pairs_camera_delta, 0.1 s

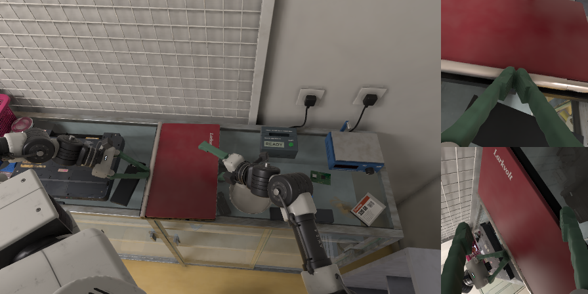R -24 48 935, -57 -16 80, 44 77 47, 124. L -260 89 962, 83 32 46, -3 85 -53, 0. Camera 1850, -1 -53 -85

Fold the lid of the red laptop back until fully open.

R: position x=-15 y=-2 z=-2 rotation rx=+0.0 ry=-1.1 rz=+0.4 | L: position x=+8 y=+5 z=+8 rotation rx=-0.1 ry=-0.2 rz=+0.2
